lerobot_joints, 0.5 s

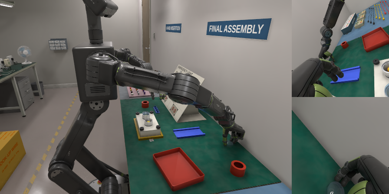R joints 83 33 -121 62 81 -20 27, 643 -235 17, 2 0 -100, 96 29 2, 38, tips 15 17 125, 24 71 126, 6 69 126, -10 40 66, -21 39 59. L joints 69 66 -91 133 68 -26 9, 344 83 159, 4 -32 -95, -45 84 -30, 68, tips 15 -5 125, 24 -88 125, 6 -89 125, -10 -40 66, -22 -39 59. Torso joints 459. Base. Camera 93 -901 564, 17 92 -37, 98 -18 -1
{"right_j1.pos": 82.5, "right_j2.pos": 32.5, "right_j3.pos": -121.1, "right_j4.pos": 61.8, "right_j5.pos": 81.3, "right_j6.pos": -19.5, "right_j7.pos": 27.5, "right_grip.pos": 39, "right_thumb_x.pos": 14.8, "right_thumb_y.pos": 16.9, "right_thumb_z.pos": 124.6, "right_index_x.pos": 23.7, "right_index_y.pos": 70.6, "right_index_z.pos": 125.8, "right_middle_x.pos": 6.1, "right_middle_y.pos": 68.5, "right_middle_z.pos": 125.9, "right_ring_x.pos": -9.9, "right_ring_y.pos": 40.0, "right_ring_z.pos": 66.1, "right_little_x.pos": -21.0, "right_little_y.pos": 39.5, "right_little_z.pos": 59.2, "left_j1.pos": 69.0, "left_j2.pos": 66.0, "left_j3.pos": -91.1, "left_j4.pos": 133.3, "left_j5.pos": 68.0, "left_j6.pos": -26.4, "left_j7.pos": 9.3, "left_grip.pos": 71, "left_thumb_x.pos": 14.6, "left_thumb_y.pos": -5.0, "left_thumb_z.pos": 124.7, "left_index_x.pos": 23.9, "left_index_y.pos": -88.0, "left_index_z.pos": 125.4, "left_middle_x.pos": 6.3, "left_middle_y.pos": -88.7, "left_middle_z.pos": 125.0, "left_ring_x.pos": -9.9, "left_ring_y.pos": -39.9, "left_ring_z.pos": 65.8, "left_little_x.pos": -21.5, "left_little_y.pos": -39.0, "left_little_z.pos": 59.3, "t1.pos": 458.5, "forward.pos": 0.0, "left.pos": 0.0, "turn_left.pos": 0.0}

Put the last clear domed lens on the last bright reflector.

{"right_j1.pos": 87.7, "right_j2.pos": 37.7, "right_j3.pos": -122.4, "right_j4.pos": 74.9, "right_j5.pos": 74.7, "right_j6.pos": -21.2, "right_j7.pos": 31.2, "right_grip.pos": 21, "right_thumb_x.pos": 15.9, "right_thumb_y.pos": 28.5, "right_thumb_z.pos": 123.6, "right_index_x.pos": 22.9, "right_index_y.pos": 64.5, "right_index_z.pos": 124.6, "right_middle_x.pos": 6.1, "right_middle_y.pos": 66.3, "right_middle_z.pos": 124.4, "right_ring_x.pos": -9.8, "right_ring_y.pos": 39.9, "right_ring_z.pos": 61.0, "right_little_x.pos": -21.0, "right_little_y.pos": 39.5, "right_little_z.pos": 55.9, "left_j1.pos": 69.0, "left_j2.pos": 66.0, "left_j3.pos": -91.1, "left_j4.pos": 133.3, "left_j5.pos": 67.9, "left_j6.pos": -26.4, "left_j7.pos": 9.4, "left_grip.pos": 71, "left_thumb_x.pos": 14.8, "left_thumb_y.pos": -5.6, "left_thumb_z.pos": 124.7, "left_index_x.pos": 23.8, "left_index_y.pos": -88.1, "left_index_z.pos": 125.4, "left_middle_x.pos": 6.3, "left_middle_y.pos": -88.9, "left_middle_z.pos": 125.0, "left_ring_x.pos": -10.0, "left_ring_y.pos": -39.9, "left_ring_z.pos": 65.3, "left_little_x.pos": -20.8, "left_little_y.pos": -39.1, "left_little_z.pos": 58.8, "t1.pos": 458.8, "forward.pos": 0.0, "left.pos": 0.1, "turn_left.pos": 0.0}
